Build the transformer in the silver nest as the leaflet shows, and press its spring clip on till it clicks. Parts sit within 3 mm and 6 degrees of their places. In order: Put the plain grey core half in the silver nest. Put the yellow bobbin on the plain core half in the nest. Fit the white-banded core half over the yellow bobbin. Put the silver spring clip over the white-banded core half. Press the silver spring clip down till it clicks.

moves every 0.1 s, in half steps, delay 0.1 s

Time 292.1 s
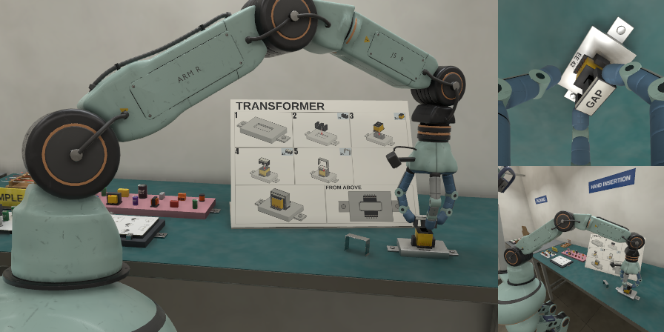C514 R585587500498600491513509599044t500471647i527515647m474515647e509496475

R500506500m511499496
R501504502i487498496
R501502504502500499500m512499496
R501502504
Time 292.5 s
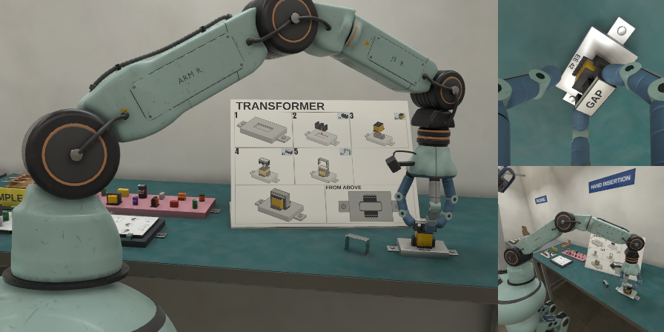C514 R585588500498600491513509599044t500471647i527515647m473515646e510497475

R500502500504500499500
R499504498509500499500
R499506496511500498500i487498496
R501506494511500498500i486498496m513499497
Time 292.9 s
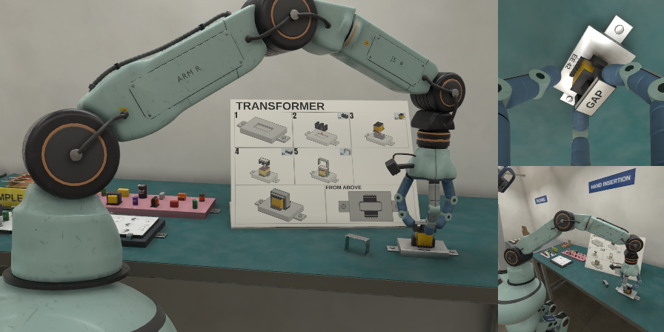C514 R585589500500600497513503599044t500471647i527515647m473515646e509495474

R499504496509500499500
hold
hold
R500508500
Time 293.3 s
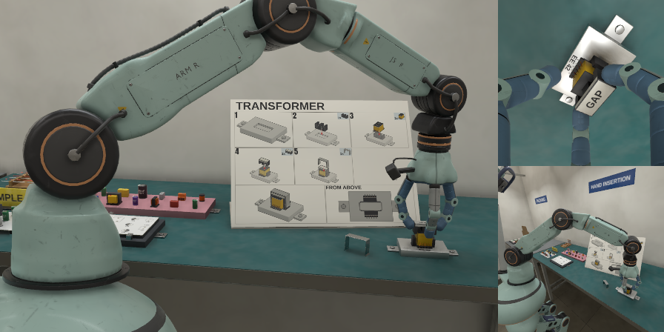C514 R585590499500600500513500599044t500471647i526515647m473515647e509493473

R500514500m514498496
R500512500i486498496
R500506500t500494500i491502497m509501497
Rt500489500i496505497m503505497
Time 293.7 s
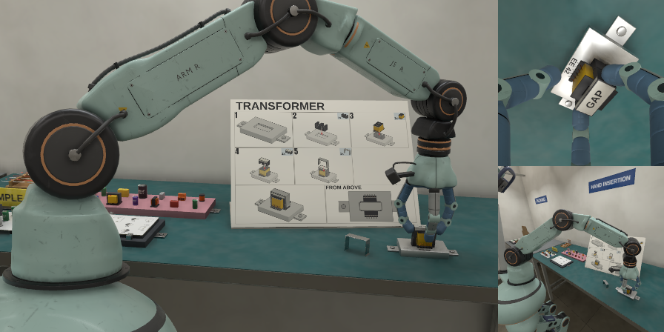C514 R585592499500600500513500599044t500470647i526515647m473515647e509494473

Ri498506498m502506498
Ri499505498m500505498
Ri501503499m499503499
Ri502503500m498502500
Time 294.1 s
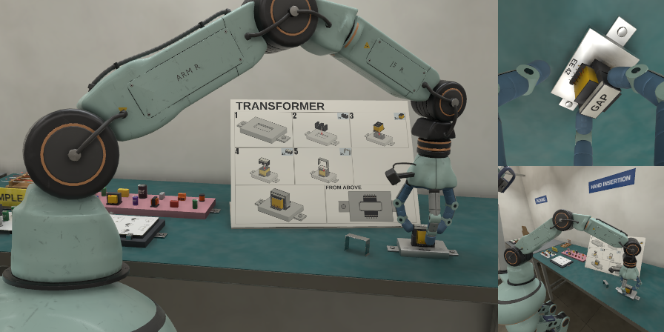C514 R585592499500600500513500599057t500460647i528521645m472520645e509494473

R500496500t500501500
R496478501500508500500i503500501m497500501
R487458499500518500500i505498501m496499501
R457454498500526500500m496498501
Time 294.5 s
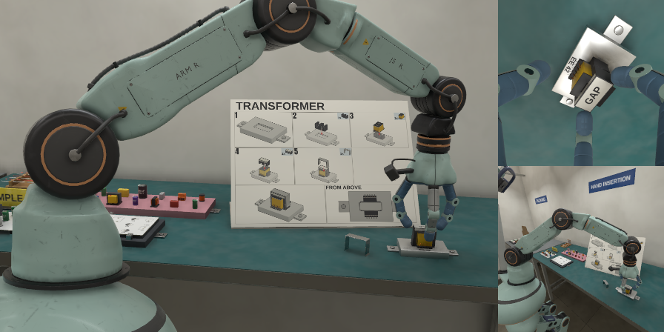C514 R584589499500600500517500599060t500461647i530522645m469521645e509493473

R426462495500532500500i503498501
R405476495501536502500
R397492495499536503500
R401508493498536501500
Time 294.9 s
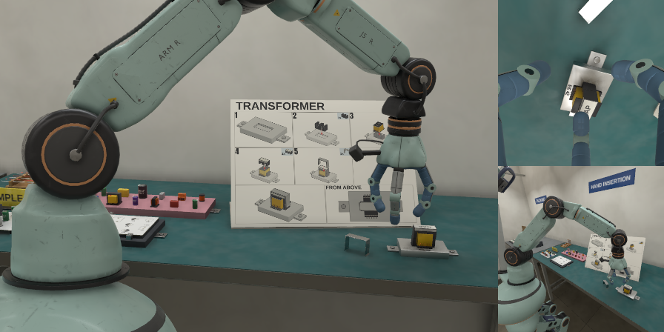C514 R568582499501600501541499591062t500461647i534520646m466520646e497479472

R413520494498534501500
R437528497499526503500
R466530499499516503500
R487520499
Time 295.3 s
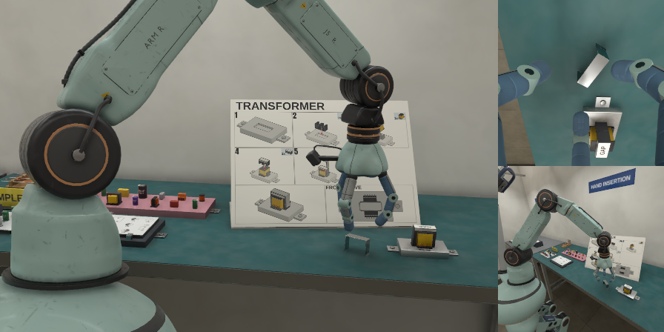C514 R550587498500600500561500579062t500461647i534520647m466520646e487470472

hold
R500500500500500500500
R500500500
R500502500
R500514500
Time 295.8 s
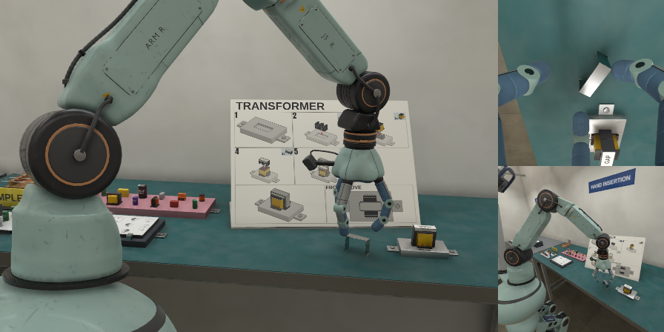C514 R550588497500600500562500579062t500461647i534520647m466520646e487471473

R500528500
R500536500
R503532501
R500524500
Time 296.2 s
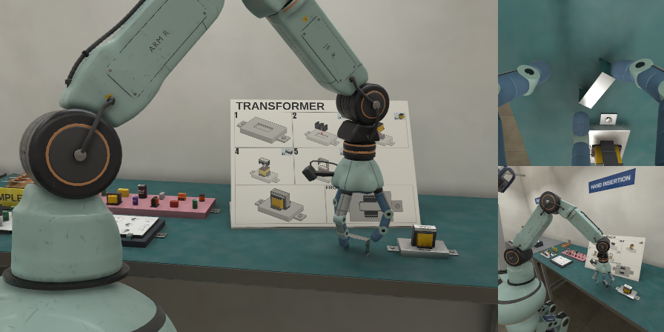C514 R550595497500600500561500579062t500461647i534520647m466520646e490474474

R500516500
hold
hold
R500500500t500505500i496498500m504498500
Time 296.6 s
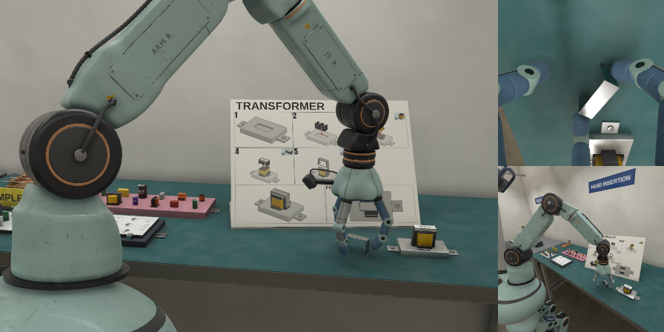C514 R550597497500600500561500579062t500461647i534520647m466520646e490475475

hold
Rt500505500i496498500m504498500
Rt500504500i496497500m504498500
Rt500503499i497498499
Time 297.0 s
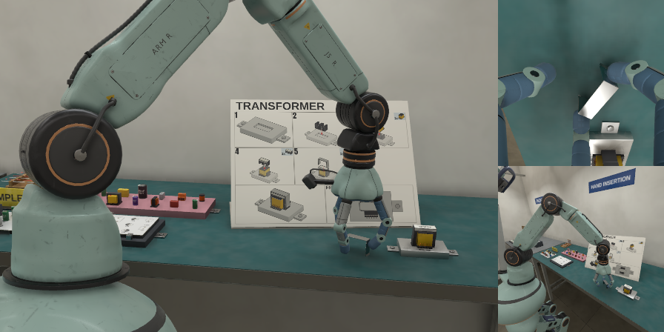C514 R550597497500600500561500579053t500466647i530518647m470518646e491475475

Rt500506498i492496498m507496498
R500498500t500508497i489494496m510494496
R500492500m510494497
R500484500t500503499i490496497
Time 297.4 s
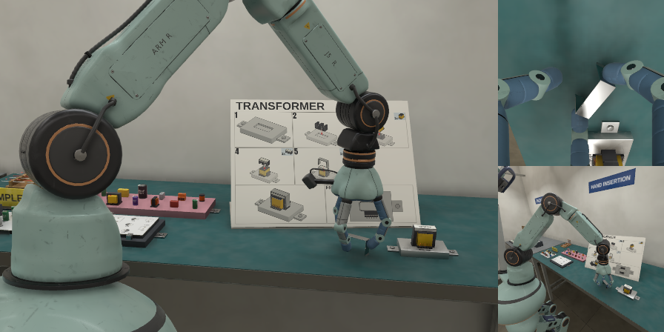C514 R550596497500600500561500579042t500475644i528513645m472513645e490474474

R500470500t500494502i499503501m501503501
R500462500t500493503i499504502
R500474500i499505501m502505501
hold
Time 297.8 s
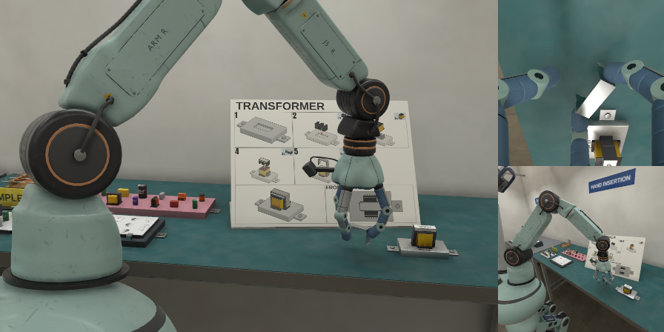C514 R550590497500600500562500579049t500469646i529517647m471516647e488471473

Ri497501500
R500500500m503500500
Ri496499500
R500496500500498500500i496499499m504499500
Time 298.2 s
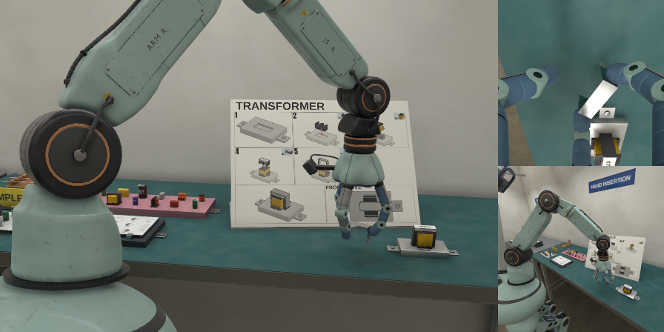C514 R550590497500600500561500579051t500468647i529518648m471518647e488471473

R507476500500492500500m504498499
R520454501500484500500i496498499
R547448501499476498500i496498499
R572452502497470499500i495498498m505498498
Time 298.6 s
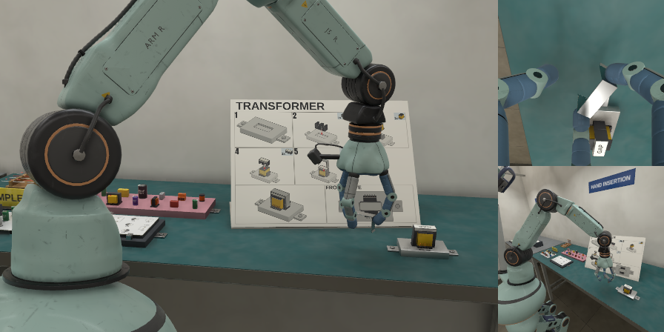C514 R553583498500600500554500584050t500468647i529517647m471517647e487470472

R590464504497468499500
R597478504499466498500
R592494502499466498500m505499499
R579506502499468498500i495499499
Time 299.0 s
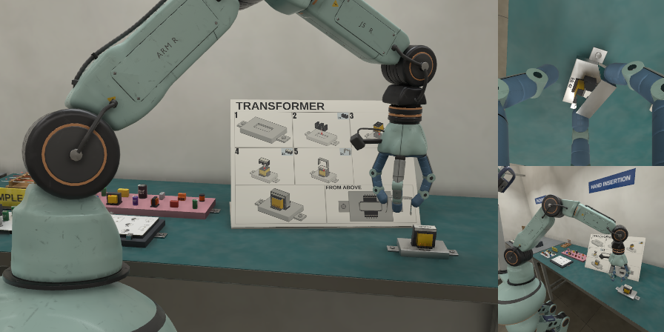C514 R575577498500600498529502596049t500468647i529516647m471516647e499481472

R557516502499478498500i494499499m506499499
R537520501499486498500
R518514502
hold
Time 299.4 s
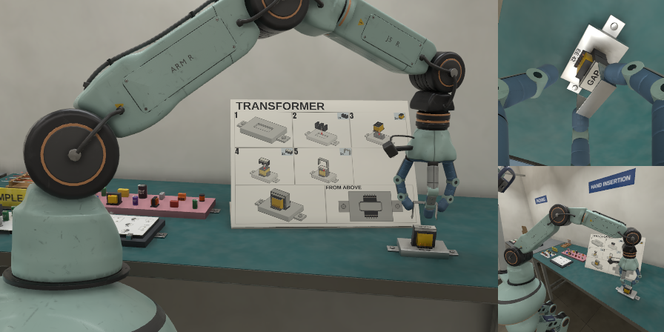C514 R584580498501600498517502599049t500468647i529516647m471516647e506489472

hold
Ri493499498m507499498
R500502500
R501508502502500499500
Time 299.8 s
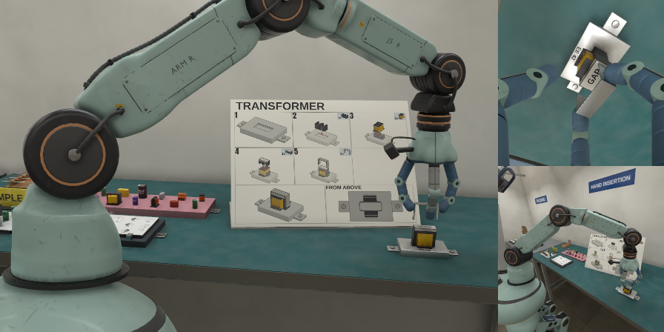C514 R585580499501600498517502599048t500468647i528516647m472516647e506489472

R502516503504502499500
R502516503
R501514502i493499498m507500498
R498512501i492499498m508500498
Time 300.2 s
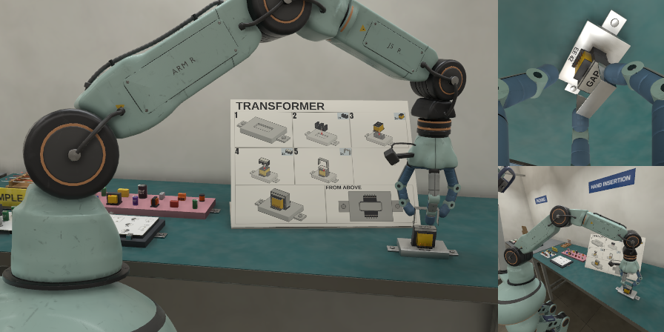C514 R585583499502600500518500598048t500468647i528516647m472516647e507490472

R498512501
R500518500
R500526500
R500528500
